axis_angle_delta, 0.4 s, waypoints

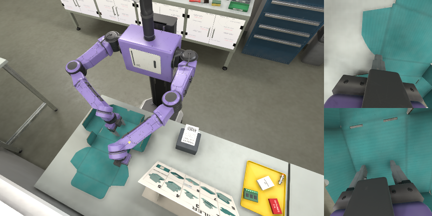R 502 -32 17, 0 17 -98, 100 3 0, 69. L 671 91 44, 5 -10 -99, 3 -99 10, 0. Base. Camera 774 388 958, -47 -21 -86, -38 93 -2

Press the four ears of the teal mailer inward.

right position: 0.0 0.0 -0.9; rotation: 0.94 -0.24 0.24 0.2; gripper: 7.0
left position: -1.1 -0.1 1.3; rotation: 0.95 -0.30 0.02 1.8
base: 0.0 0.0 0.0
